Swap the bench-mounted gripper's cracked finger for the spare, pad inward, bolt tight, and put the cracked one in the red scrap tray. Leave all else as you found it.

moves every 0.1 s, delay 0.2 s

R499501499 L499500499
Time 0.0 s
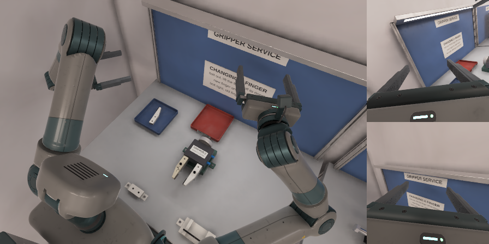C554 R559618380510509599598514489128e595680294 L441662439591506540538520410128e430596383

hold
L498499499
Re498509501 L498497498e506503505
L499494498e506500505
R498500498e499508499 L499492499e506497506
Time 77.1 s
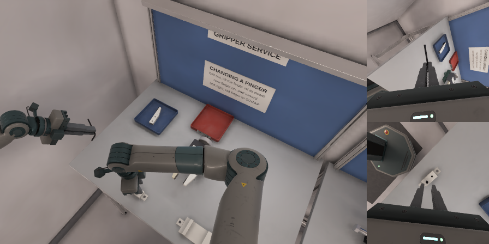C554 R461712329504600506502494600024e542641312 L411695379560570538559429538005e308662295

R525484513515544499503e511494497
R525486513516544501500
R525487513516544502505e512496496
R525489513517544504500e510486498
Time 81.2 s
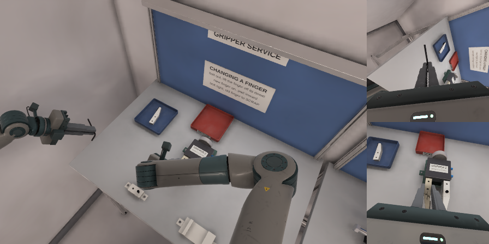C554 R499711352533579552584500446020e557636306 L411695379560570538559429538005e308662295

R511467519e511471498
R521463534
R530466550
R537472561
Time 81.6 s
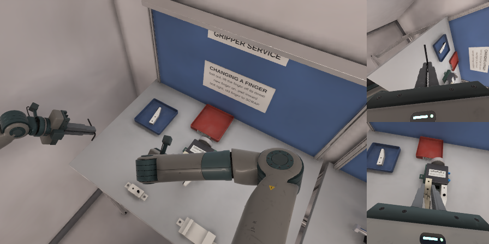C554 R501702356533579552584500446020e560628306 L411695379560570538559429538005e308662295

R541482568e511482494
R544490571
R544501572
R544510572
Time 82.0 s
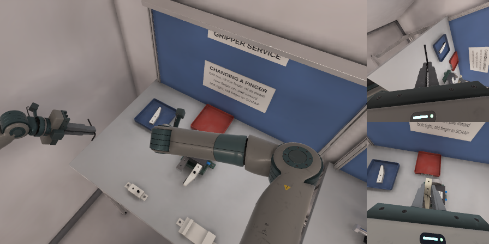C554 R513693377533580551584499445020e564621304 L411695379560570539559429538005e308662295

R542523568e484517509
R539535562e478524511
R530545549e475530511
R521550534e475534510
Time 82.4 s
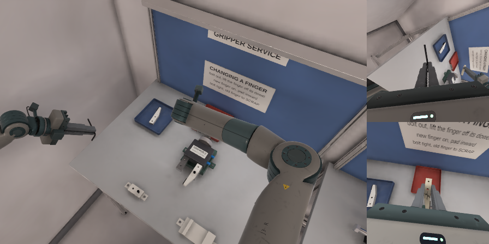C554 R528697402533580550584500445020e560625306 L411695379560570539559429538005e308662295

R511544519
R505534508
R500519502
hold
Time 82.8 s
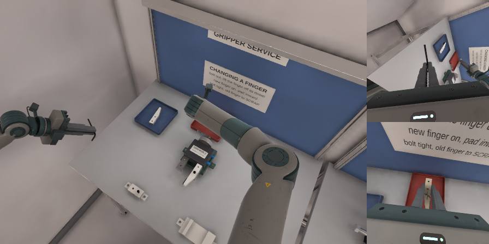C554 R535712414533579551584500446020e554634308 L411695379560570538559429538005e308662295

hold
hold
R499501499
hold
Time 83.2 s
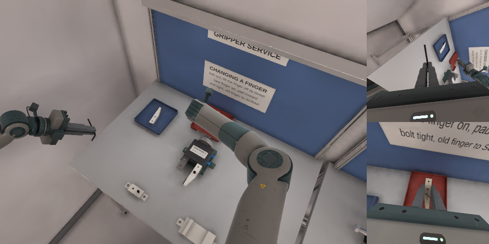C554 R535716414533579552584500446020e553635308 L411695379560570539559429538005e308662295

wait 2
R499506498
R499511497
R499517497
R499517498
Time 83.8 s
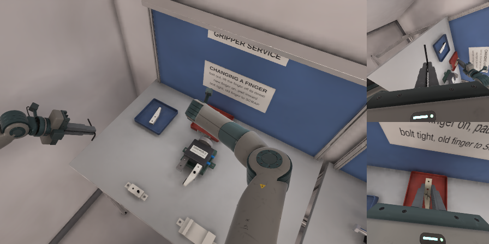C554 R535717414533579551584500446020e553637308 L411695379560570538559429538005e308662295

R498515499
R498511499
hold
R499502498501500500514
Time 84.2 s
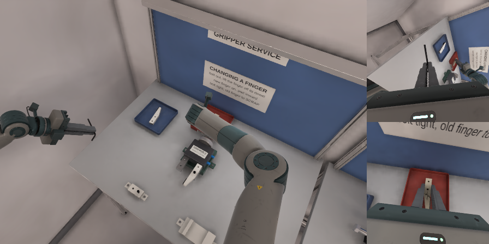C554 R535722414533579551584500446020e552640308 L411695379560570538559429538005e308662295

R499500498501500500512
hold
R499500499
hold
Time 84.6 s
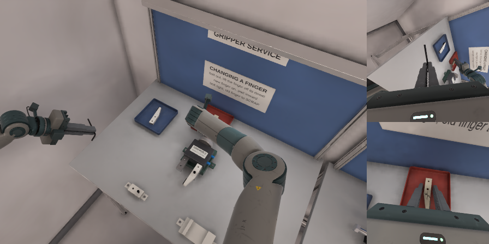C554 R535723413533579552584501446032e552640308 L411695379560570538559429538005e308662295

hold
R499495499
R498489499
R493480499
R485475499500499500500
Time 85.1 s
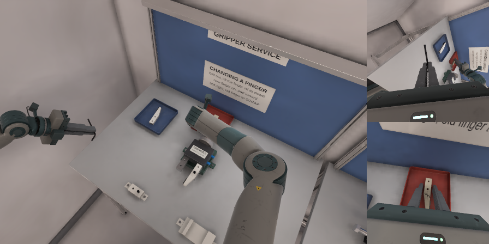C554 R535722414533579552584501446032e552640308 L411695379560570538559429538005e308662295

R466473499499498500500
R447473500499497500500e474486515
R429476501500496500500e462487520
R420481501500496499504
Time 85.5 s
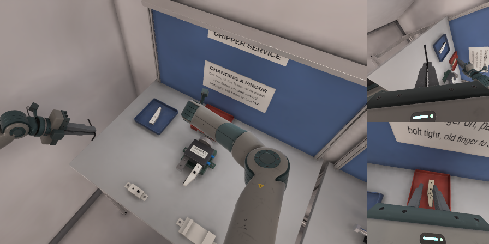C554 R526713414532579552585501447032e550635310 L411695379560570539559429538005e308662295

R414487501500496499500
R413492502500495500500
R412498502500495500497
R414503503500495500500
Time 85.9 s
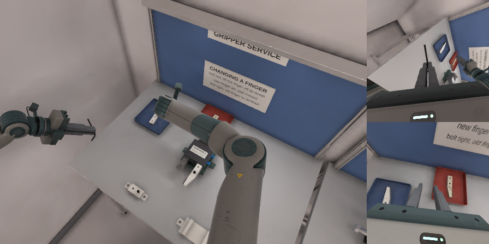C554 R499708414530579554588500452036e534632316 L411695379560570538559429538005e308662295

R421510505500496500500
R433514506500496500500
R454518506
R473518505
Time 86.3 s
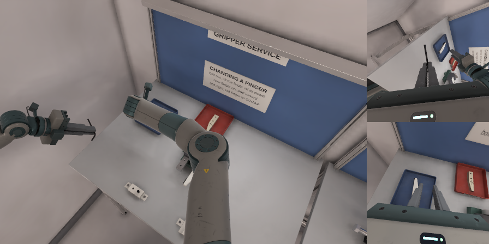C554 R472710416527579555590500456033e512636319 L410695379560570539559429538005e308662295

R489512503501499500500
R496506500
hold
hold
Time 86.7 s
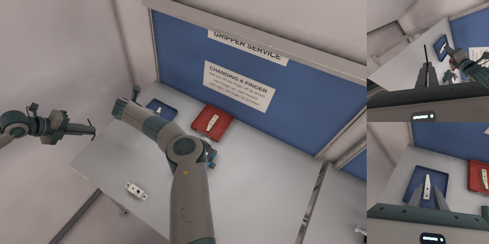C554 R465715417526579555590500457033e503640319 L410695379560570538559429538005e308662295

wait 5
R501500498
hold
hold
hold
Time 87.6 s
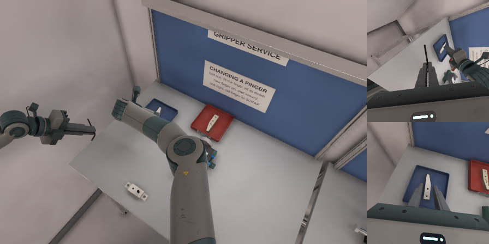C554 R465715417526579556591500458033e504640319 L410695379560570538559429538005e308662295

hold
R501506500
R502511502
R503516503
R503517504
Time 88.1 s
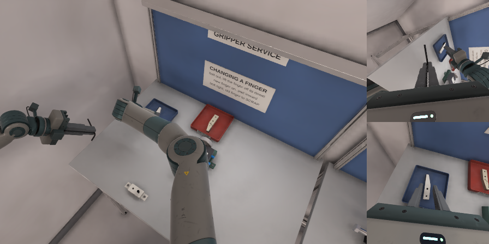C554 R466716417526579556591500458033e503641319 L410695379560570538559429538005e308662295

R503517503
R502514502
hold
R501504499
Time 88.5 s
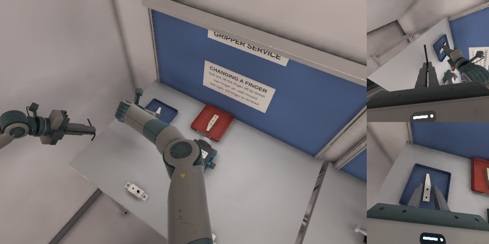C554 R467722419526579555591500458033e500644318 L410695379560570538559429538005e308662295

hold
R500501498
R500500498500500500466
hold
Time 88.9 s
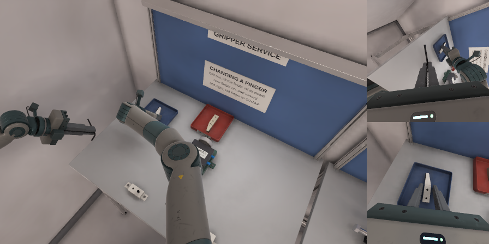C554 R467723420526579556591500458033e500645318 L410695379560570538559429538005e308662295

hold
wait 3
R499495498
R500489498500499499500
R501481495497496498500
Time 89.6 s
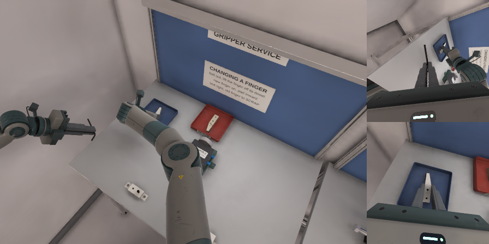C554 R467723420526579556591500458020e500645318 L410695379560570538559429538005e308662295

R503475490494492497500
R507471482487483494500
R510471473481474492500
R513473466477466491500
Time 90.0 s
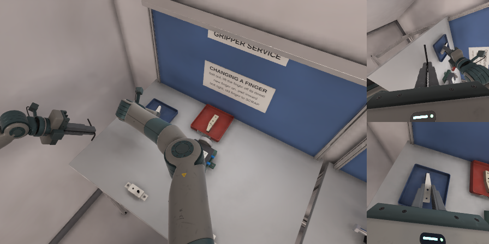C554 R468717418525580554593496463020e506639319 L410695379560570538559429538005e308662295

R515477462475461491500
R515481460474458492500
R515484460475456494500
R514486460476455497500
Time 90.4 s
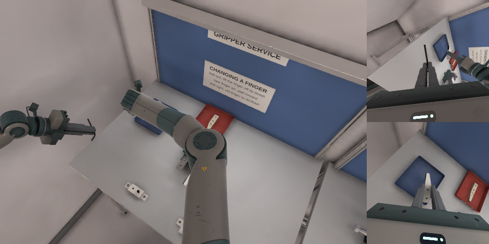C554 R472708408516590541598481504020e521629319 L411695379560570538559429538005e308662295

R515489460477455499500
R514490460479454501500
R515492460481453503500
R514493460482452506500
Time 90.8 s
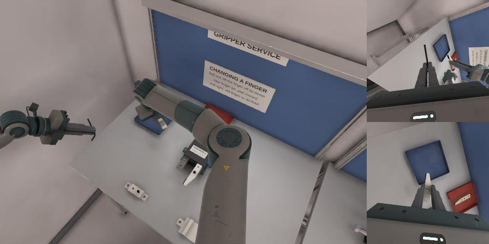C554 R478703395505598520581484556020e532625318 L411695379560570538559429538005e308662295

R515494460483453508500
R514495460485453511500
R515497460486453513500
R515498460488453515500
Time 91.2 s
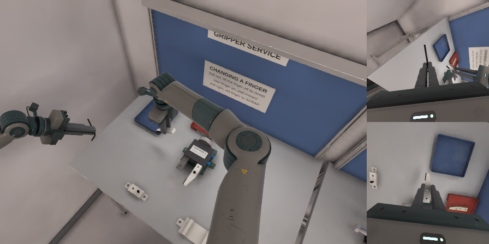C554 R483701382493600500539503592020e541626315 L411695379560570538559429538005e308662295

R515499460489454517500
R515500460490455520500
R514501460491455522500
R514504460493456524500
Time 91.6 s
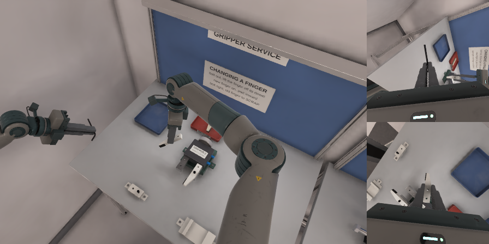C554 R489700369482596479484518597020e549630311 L411695379560570538559429538005e308662295

R514506461494458526500
R513510464496463525500
R511512470497469523500
R507514478498478517500
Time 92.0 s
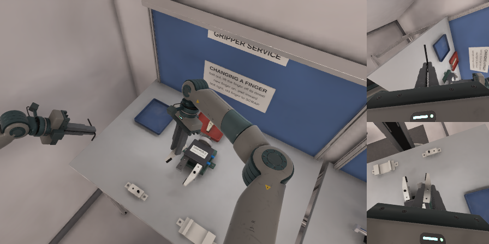C554 R494701356471587459435514575020e554638308 L411695379560570538559429538005e308662295

R504514485498486511500
R501510492499493506500
R499506496500497502500
hold
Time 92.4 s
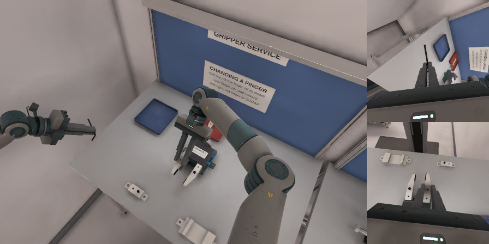C554 R497705349467579449417501556020e554644306 L411695379560570539559429538005e308662295

hold
hold
hold
hold
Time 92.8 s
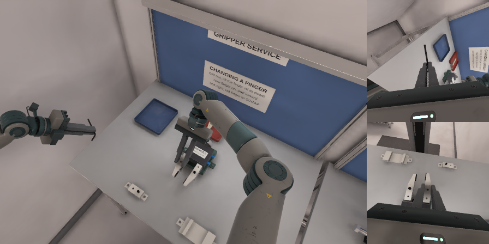C554 R497706349467579448416500554020e554644306 L411695379560570538559429538005e308662295

hold
hold
R498500499
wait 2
R498501499
R498503499
R497504498
R498506498
R498507499
R499507499
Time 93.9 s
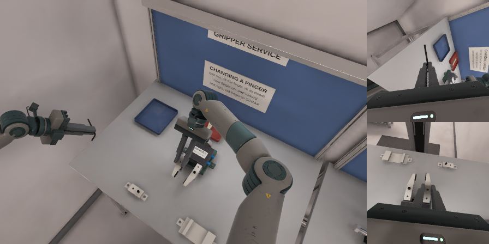C554 R497707349467579448416500554020e554644306 L411695379560570538559429538005e308662295

R499507499
R499507498
R499507498
R499506499
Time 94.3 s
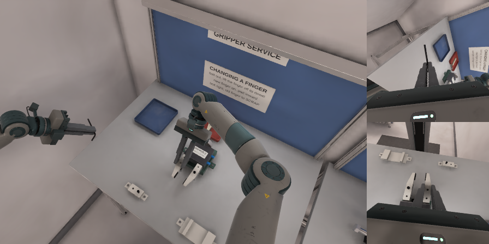C554 R496709349467579448416500555020e553645306 L411695379560570538559429538005e308662295

R499505499
R499504499
hold
hold
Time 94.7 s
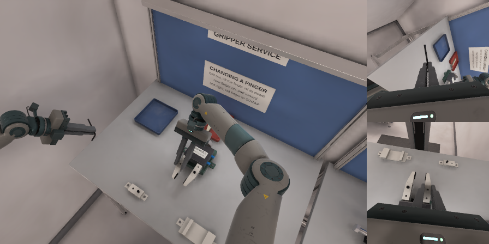C554 R496711349467579448416500554020e553646306 L411695379560570538559429538005e308662295

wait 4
R499501499500500500515
R499501499500500500512
hold
hold
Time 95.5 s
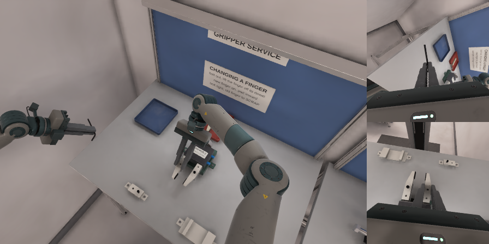C554 R497712349466579448416500555035e553647306 L411695379560570538559429538005e308662295

R498498498
R498493498
R498487498501499500500
R496482497502498500500
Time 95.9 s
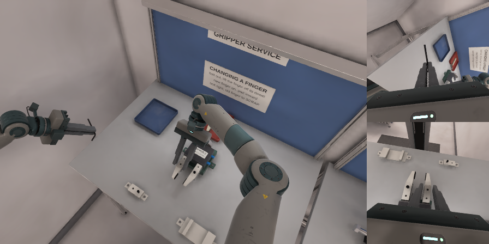C554 R496711349466579448416500554032e553646306 L411695379560570538559429538005e308662295

R489480493506495500503
R479481488511490500500e508485499
R467485482518484500493
R456491476524478499500
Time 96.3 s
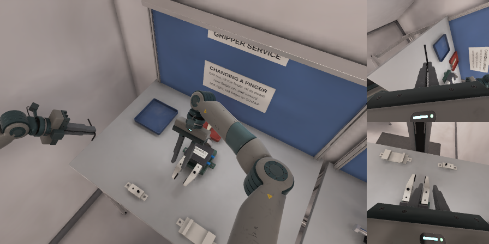C554 R494705347469582451413497550035e556643305 L411695379560570538559429538005e308662295

R447499470527473498487
R442505467529469496500
R441512467528467495497
R444518469525468493500
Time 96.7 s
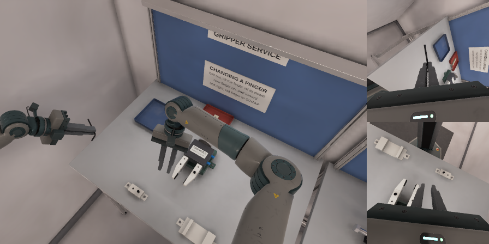C554 R478703338483594471403488520022e557639306 L411695379560570538559429538005e308662295

R451522473521472493500
R460524478516477493500
R472524484511484495500
R483521490507490496500
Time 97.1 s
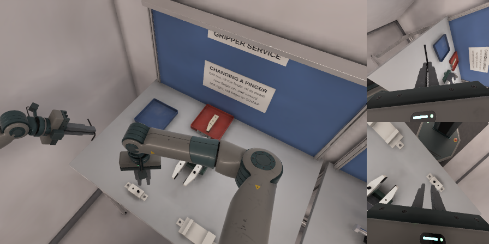C554 R461710329497600494401496484019e545640311 L410695379560570538559429538005e308662295

R491515494
R496509497
R498504498500499500500
hold
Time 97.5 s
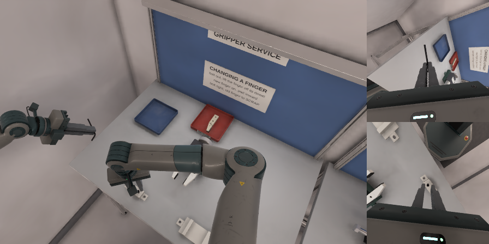C554 R457716326501600500403500475019e540642312 L411695379560570538559429538005e308662295

hold
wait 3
R500504500
R500508500
R500513501
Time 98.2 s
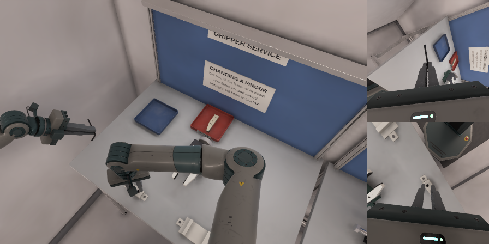C554 R457716326500600500403500475019e540643312 L411695379560570538559429538005e308662295

R499514501501500500500
R499514500
R499511499
R499507499
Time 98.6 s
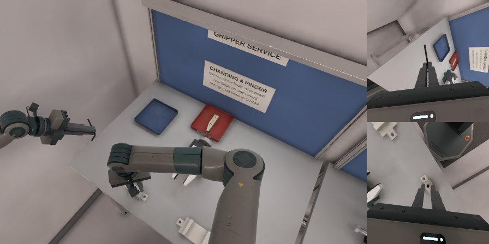C554 R457720327500600500403500475019e539645312 L411695379560570538559429538005e308662295

hold
R499502499
R499501499500500500480
hold
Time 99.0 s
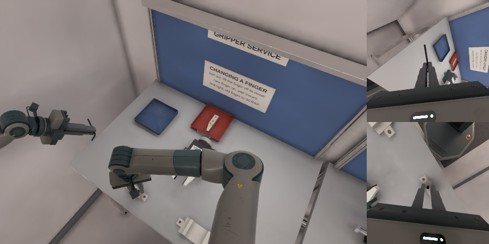C554 R457722327500600500403500475019e539646312 L411695379560570538559429538005e308662295

hold
hold
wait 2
R500496499
R500490499
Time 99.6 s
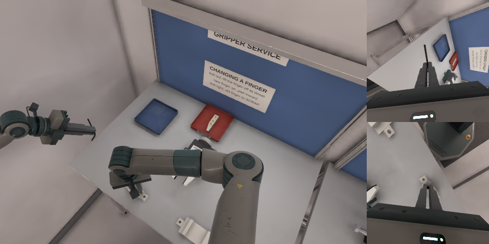C554 R457722327500600500403500475008e539646312 L411695379560570538559429538005e308662295

R501483500
R504478502
R515470508500498500500
R528465516499497500500
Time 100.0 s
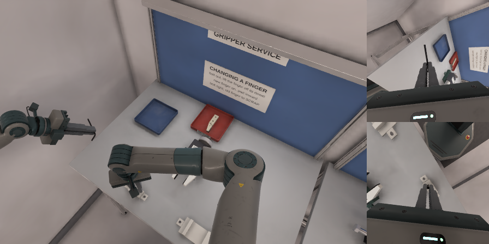C554 R458717327500600501403500475008e540643312 L411695379560570538559429538005e308662295

R544462526500495500500
R556465533500493500500
R564471538500492500500
R567479540500492499500
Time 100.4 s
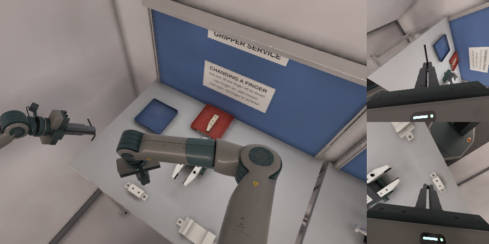C554 R470705335500600500405500469008e551634310 L411695379560570538559429538005e308662295

R563491538500492499500
R555502533500493499500
R538511522
R522515513
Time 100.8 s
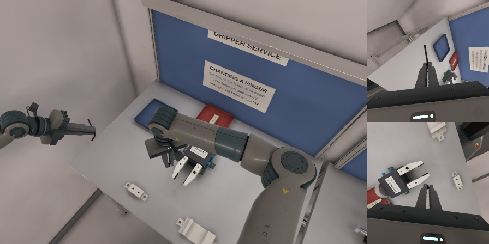C554 R492701348500600499408499461008e563629303 L411695379560570539559429538005e308662295

R508512505501499499500
hold
hold
hold
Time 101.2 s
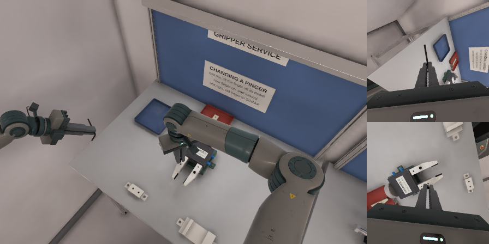C554 R497704352500600500409500459008e565630302 L411695379560570538559429538005e308662295

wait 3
R499501498
R500502498
R500503497
R500505496
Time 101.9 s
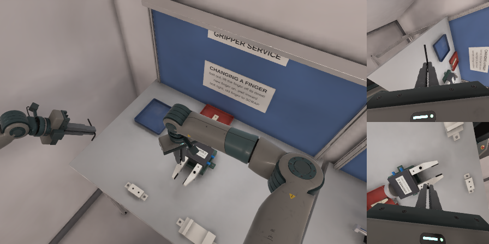C554 R498705352500600500409500459008e566630302 L411695379560570538559429538005e308662295

R499506497
R499506498
R499506499
R499507499
